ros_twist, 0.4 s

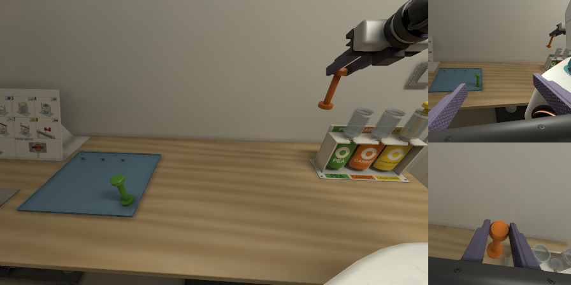R 419 -586 1251, 68 -43 -59, -54 -84 1, 36. L 150 273 1325, 68 -65 -34, -61 -76 25, 128. Base. Head -29 36. Camera 147 -42 1369, 71 -39 -59, -48 -87 0

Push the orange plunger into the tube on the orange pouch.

right_twist: {linear: {x: -0.154, y: -0.196, z: 0.009}, angular: {x: 0.00, y: 0.01, z: -0.33}}
right_gripper: {position: 0.026}
left_twist: {linear: {x: 0.000, y: 0.000, z: 0.000}, angular: {x: 0.00, y: 0.00, z: 0.00}}
left_gripper: {position: 0.128}
cmd_vel: {linear: {x: 0.000, y: 0.000}, angular: {z: 0.000}}
head: {pan: 0.00, tilt: 0.00}
